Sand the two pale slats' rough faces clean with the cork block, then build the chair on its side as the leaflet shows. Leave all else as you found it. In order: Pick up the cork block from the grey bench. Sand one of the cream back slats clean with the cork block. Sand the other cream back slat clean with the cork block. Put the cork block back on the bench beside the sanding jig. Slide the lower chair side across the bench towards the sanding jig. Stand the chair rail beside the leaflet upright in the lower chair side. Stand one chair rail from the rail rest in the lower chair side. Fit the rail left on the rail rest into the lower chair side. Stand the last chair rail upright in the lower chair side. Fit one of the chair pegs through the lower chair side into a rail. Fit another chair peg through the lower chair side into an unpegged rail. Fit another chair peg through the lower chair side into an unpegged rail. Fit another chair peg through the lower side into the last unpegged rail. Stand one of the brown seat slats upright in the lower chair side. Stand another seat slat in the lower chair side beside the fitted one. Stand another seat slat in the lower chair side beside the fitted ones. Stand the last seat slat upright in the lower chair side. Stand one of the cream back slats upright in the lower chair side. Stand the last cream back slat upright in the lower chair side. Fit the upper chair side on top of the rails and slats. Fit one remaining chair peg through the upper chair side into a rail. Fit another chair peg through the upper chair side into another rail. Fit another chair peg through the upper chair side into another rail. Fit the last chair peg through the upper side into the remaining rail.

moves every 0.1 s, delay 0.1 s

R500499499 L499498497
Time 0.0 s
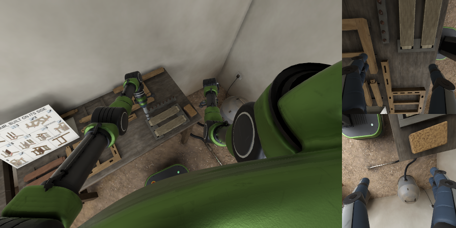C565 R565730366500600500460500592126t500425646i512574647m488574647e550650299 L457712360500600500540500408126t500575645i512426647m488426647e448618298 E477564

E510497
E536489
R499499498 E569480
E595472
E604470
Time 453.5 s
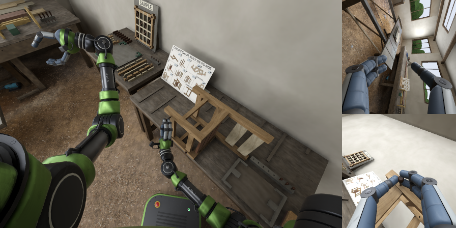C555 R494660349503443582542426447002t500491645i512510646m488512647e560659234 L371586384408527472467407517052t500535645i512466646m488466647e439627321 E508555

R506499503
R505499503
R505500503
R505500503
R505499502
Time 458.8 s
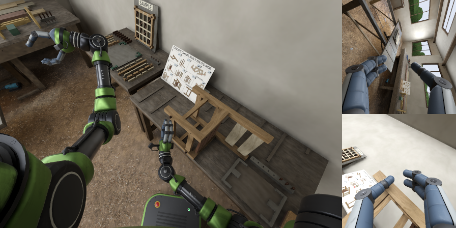C555 R498650341516438577538432437018t500482645i512517647m488517646e562659233 L357586386411526462465408518052t500535645i512466646m488466647e432621325 E508555

R536461493503512519500 L456499505496493499500
R541461498502512520500 L478498501
R545464502502513520500
R548467505502513520500 L502498498500500500500
R549472508501514520500
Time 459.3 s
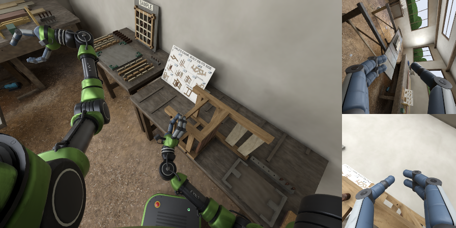C555 R517635341546445570543445428018t500482645i512517647m488517646e563659232 L349586387414526457464409519052t500535645i512466646m488466647e426614328 E508555

R550477510501515519500
R552482511500515519500
R556486510500515518500
R560491507499515518500
R562496504499515518500
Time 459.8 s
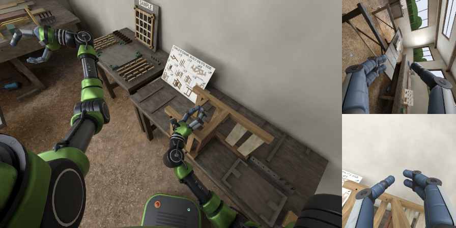C555 R538629345571460558541455420018t500482645i512517647m488517646e561659233 L349586386414526457463409519052t500535645i512466646m488466647e427614328 E508555

R563502500499516518500
R563505496499516518500
R563508491498516518500
R562510487498515518500
R562510482499515519500
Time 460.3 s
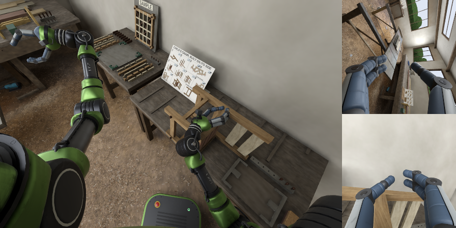C555 R565632344590482541532463413018t500482645i512517647m488517646e560659232 L349586387414526457463409519052t500535645i512466646m488466647e426614328 E508555

R561510478500515519500
R559510474501515519500
R558509471502515518500
R556508468502515518500
R555508465503515518500
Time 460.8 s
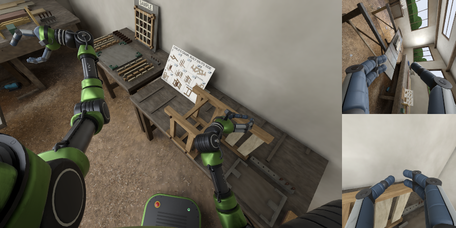C555 R592637332598510518520472406018t500482645i512517647m488517646e560658227 L349586387414526457463409519052t500535645i512466646m488466647e426614328 E508555

R553508462503516518500
R551508459504516517500
R548509456504516516500
R543509457504516515500
R529506468503511511500
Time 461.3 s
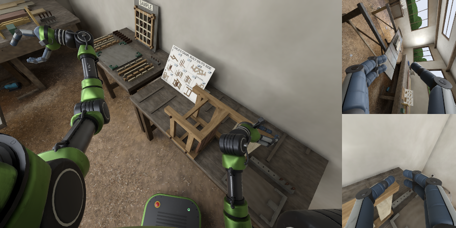C555 R613641314594534497504480402018t500482645i512517647m488517646e557658222 L349586387414526457463409519052t500535645i512466646m488466647e426614328 E508555

R515503483502506506500
hold
hold
R501499499
hold
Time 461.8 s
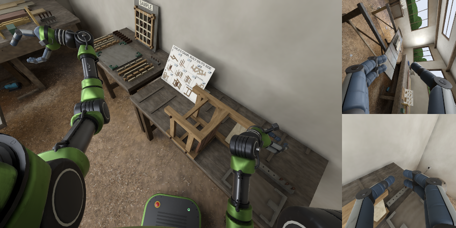C555 R615642312593537494501482402018t500482645i512517647m488517646e556658221 L349586387414526457463409519052t500535645i512466646m488466647e426614328 E508555

B497497500
B490488500
B480475500
B472465499
B467459499
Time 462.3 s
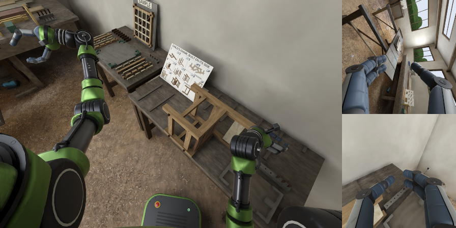C556 R616641310593536494501481402018t500482645i512517647m488517646e558657218 L350587385414526457463409519052t500535645i512466646m488466647e429615325 E508555

B467459499
B471465499
B480476499
B491489500
hold
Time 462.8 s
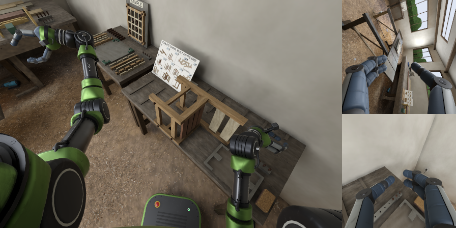C555 R614642313593537495502482402018t500482645i512517647m488517646e554658224 L348585388413526457464409518052t500535645i512466646m488466647e424614331 E508555

hold
hold
hold
hold
hold
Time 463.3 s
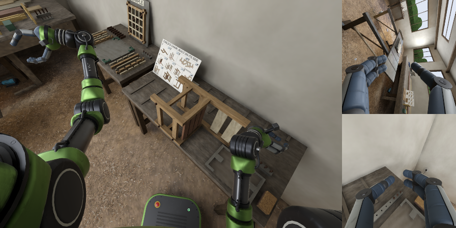C555 R615642312593537494501482402018t500482645i512517647m488517646e556658221 L349586386414526457463409519052t500535645i512466646m488466647e426614328 E508555

hold
hold
hold
hold
hold
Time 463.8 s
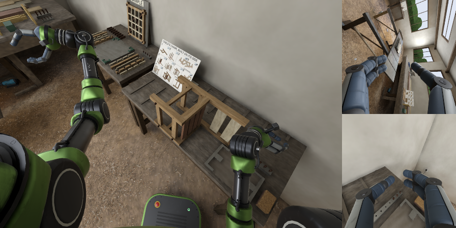C555 R615642312593537494501481402018t500482645i512517647m488517646e557658221 L349586387414526457463409519052t500535645i512466646m488466647e426614328 E508555

hold
R501501498 L502499498
R501506499e500506502 L501505499e500504501
R501513500e500513502 L501512499e500511501
R501521500e500521502 L500520499e500520501
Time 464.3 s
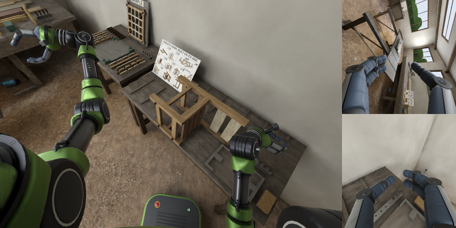C555 R615642312593537494501482402018t500482645i512517647m488517646e556657221 L349586387414526457463409519052t500535645i512466646m488466647e426613328 E508555

R501527499e500525500 L501527499e500525500
R500532498e500527498 L501531498e500528500
R500531498e500527499 L501530498e500528500
R500528499e500527501 L501527498e500526501
R501526499e500527502 L501525498e500525501
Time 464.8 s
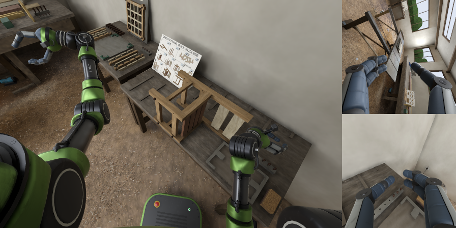C555 R615643312593537494501482402018t500482645i512517647m488517646e556657220 L349588387414526457463409519052t500535645i512466646m488466647e426615328 E508555

R501525499e500527502 L501524498e500525501
R501527499e500527501 L501526499e500525501
R501526499e500527502 L501525499e500525501
R501526499e500527502 L501525499e500525501
R501526499e500527502 L501524498e500525501
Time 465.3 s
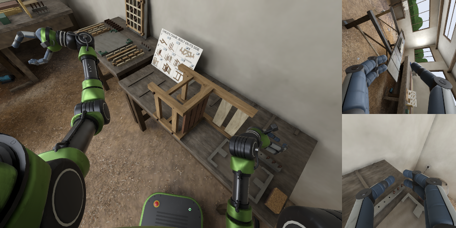C555 R615643312593537494501482402018t500482645i512517647m488517646e556657220 L349588387414526457463409519052t500535645i512466646m488466647e426615328 E508555

R500526499e500527502 L501524498e500525501
R500524499e500527503 L501523498e500525501
R500519499e501526505 L501518498e500522502
R501511499e500518505 L500511499e500514502
hold
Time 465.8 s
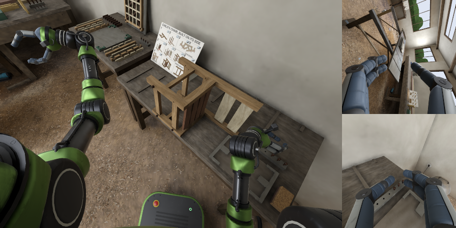C555 R615642312593537495501482402018t500482645i512517647m488517646e556658221 L349586387414526457463409519052t500535645i512466646m488466647e426614328 E508555

R501501498
L501499498
hold
hold
hold
R509516501503505505500
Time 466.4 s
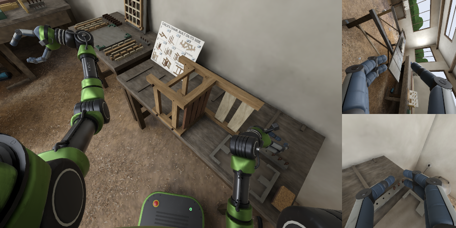C555 R615642312593537494501482402018t500482645i512517647m488517646e556658221 L349586387414526457463409519052t500535645i512466646m488466647e426614328 E508555

R518531502507510510500
R525543503510514514500
R527546503511515516500
R527546503511515516500
R527547502511515516500
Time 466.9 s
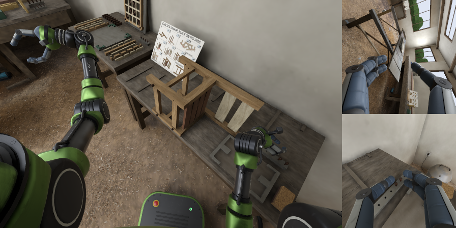C555 R624658313582554484486492401018t500482645i512517647m488517646e555658227 L349586387414526457463409519052t500535645i512466646m488466647e426614328 E508555

R527547502510515516500
R526544502510515515500
R518531501507510511500
R510516500
hold
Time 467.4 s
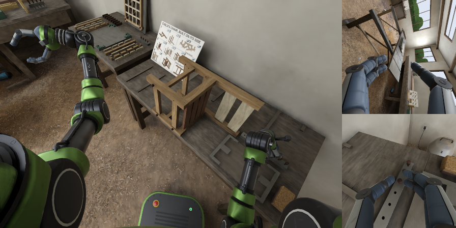C555 R632674314568570478469499405018t500482645i512517647m488517646e556659233 L349586387414526457463409519052t500535645i512466646m488466647e426614328 E508555

hold
hold
R500500499
hold
hold
R500501499
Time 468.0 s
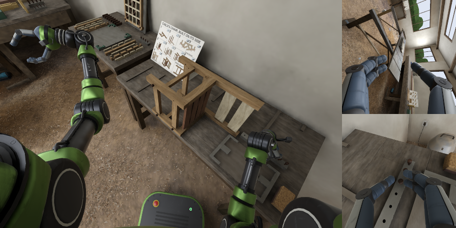C555 R632674314567571478469500405018t500482645i512517647m488517646e556659233 L349586387414526457463409519052t500535645i512466646m488466647e426614328 E508555

hold
hold
hold
R500504499500501500500
R500509499
R501513499
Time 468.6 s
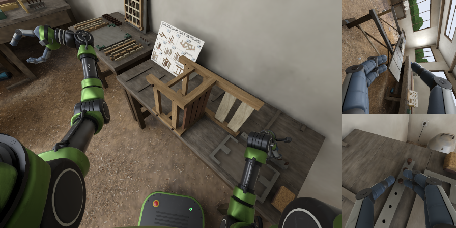C555 R632676314567571477468500405018t500482645i512517647m488517646e556659233 L349586387414526457463409519052t500535645i512466646m488466647e426614328 E508555

R501513499
R501511499
R501508499
R501505499
hold
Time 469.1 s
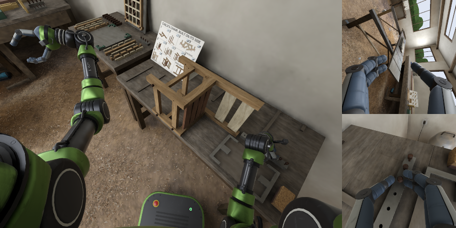C555 R632680314567571477468500405018t500482645i512517647m488517646e556659232 L349586387414526457463409519052t500535645i512466646m488466647e426614328 E508555

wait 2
Rm500500501
R501500498t500504500i500496500m500497501
Rt500505500i500495500m500496500
Rt500505500i500495500m500495500
Rt500505500i500495500m500495500
Rt500505500i500495500m500495500
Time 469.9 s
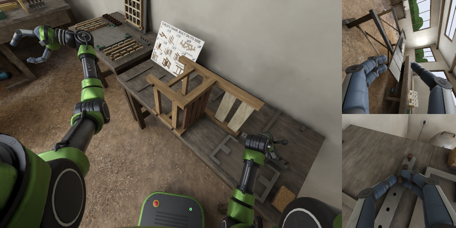C555 R633680314567571477468500405009t500487646i512512647m488514647e556659232 L349586387414526457463409519052t500535645i512466646m488466647e426614328 E508555

Rt500501500i500495500m500494500
Rt500502499i500499499m500497499
Rt500506497i500497498m500495497
Rt500510495i500495497m500493496
Rt500510496i500494498m500492497
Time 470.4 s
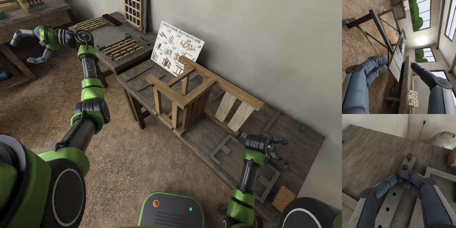C555 R633680314567571477468500405004t500489645i512510646m488512647e556659232 L349586387414526457463409519052t500535645i512466646m488466647e426614328 E508555

hold
Rt500508497m500491497
hold
Rt500506497i500496498m500492497
Rt500507497i500495498m500491497
Rt500508497
hold
Rt500504498i500497499m500495498
Rt500500499i500499500m500500501
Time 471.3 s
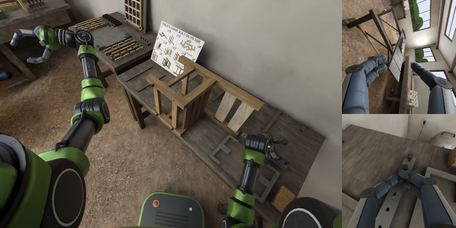C555 R633680314567571477468500405003t500490645i512509646m488512647e556659232 L349586387414526457463409519052t500535645i512466646m488466647e426614328 E508555

Rt500498500i500502500m500502500
Rt500498500i500503500m500503500
Rt500497500i500505500m500505500
Rt500495500i500506500m500506500
Rt500495500i500505500m500506500
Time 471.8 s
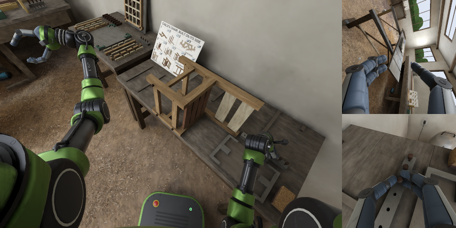C555 R633681314567571477468500405011t500486645i512514646m488515646e556659232 L349586387414526457463409519052t500535645i512466646m488466647e426614328 E508555

Rm500506500
hold
Rm500503501
Rm500498500
Rm500497500
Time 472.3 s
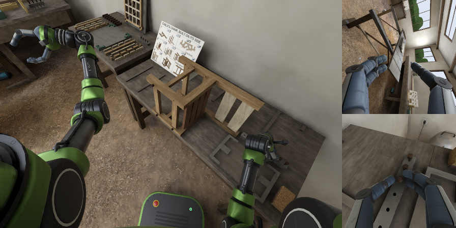C555 R633681314567571477468500405019t500482645i512517646m488520647e556659232 L349586387414526457463409519052t500535645i512466646m488466647e426614328 E508555

hold
Rm500498500
hold
Rm500498500
R500500500t500503500i500497500m500499500
Rt500504500i500496500m500501500
Rm500501500
Rt500504501i500496501m500500499
Rt500504501i500496501m500499500
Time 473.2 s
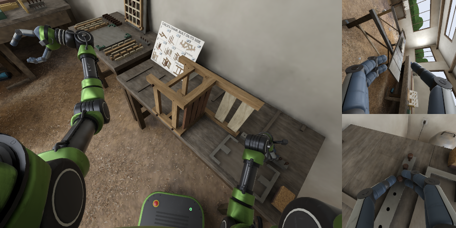C555 R632681314567571477468500405013t500486645i512513646m488519647e556659232 L349586387414526457463409519052t500535645i512466646m488466647e426614328 E508555

Rt500504500i500495500m500499500
Rt500506499i500494499m500501500
Rt500506500i500494500
Rt500502499i500498499m500498499
Rt500504497i500497498m500495499
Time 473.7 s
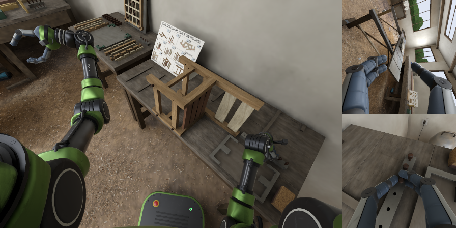C555 R633681314567571477468500405005t500491646i512507647m488519646e556659232 L349586387414526457463409519052t500535645i512466646m488466647e426614328 E508555

Rt500507495i500495496m500492498
Rt500509496
Ri500497499m500492498
Ri500499500
Rm500491497
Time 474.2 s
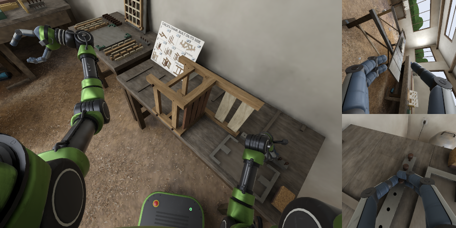C555 R633681314567571477468499405003t500492645i512504645m488519647e556659232 L349586387414526457463409519052t500535645i512466646m488466647e426614328 E508555

hold
hold
Rt500504498m500495499
Rt500501500i500500501m500500501
Rt500499500i500502500m500502500
Rt500497500i500503500m500503500
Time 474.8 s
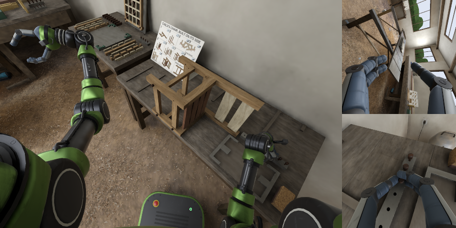C555 R632680314567571477468500405004t500491645i512505645m488519647e556659232 L349586387414526457463409519052t500535645i512466646m488466647e426614328 E508555

Rt500496500i500505500m500505500
Rt500496500i500505500
Ri500505500m500500499
Ri500503500m500497500
Rt500497500i500505501m500494500
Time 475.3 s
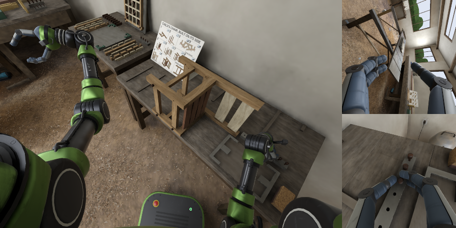C555 R632681314567571477468500405013t500486645i512511645m488522646e556659232 L349586387414526457463409519052t500535645i512466646m488466647e426614328 E508555

Rt500497500i500505501
R501499499t500497500
Ri500503501
hold
Rm500498499
hold
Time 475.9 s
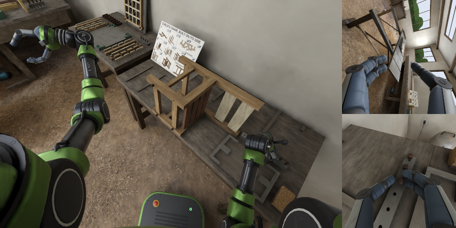C555 R633680314567571477468500405018t500482645i512516646m488518647e556659232 L349586387414526457463409519052t500535645i512466646m488466647e426614328 E508555

Rm500497499
hold
R499500500
R498500500m500496499
R498500500
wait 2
R500500499t500504500i500496500m500499500
Rt500505500i500495500m500500501
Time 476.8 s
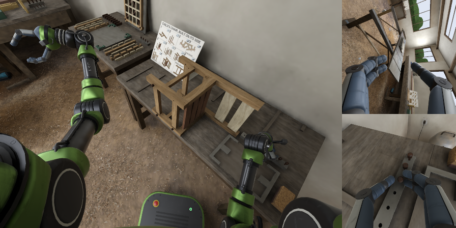C555 R632680314567571477468500405016t500483645i512516647m488517646e556659232 L349586387414526457463409519052t500535645i512466646m488466647e426614328 E508555

Ri500495500m500501500
Rt500505500i500495500
Rt500505500i500495500
Rt500505500i500498500
Rt500501499i500498499m500498500
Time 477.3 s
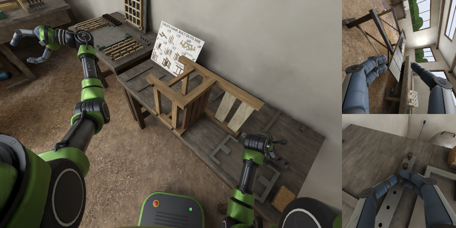C555 R632681314567571477468500405007t500489646i512510647m488518647e556659232 L349586387414526457463409519052t500535645i512466646m488466647e426614328 E508555

Rt500504498i500496498m500495499
Rt500506497i500494497m500494498
hold
Rm500494498
Rt500506497
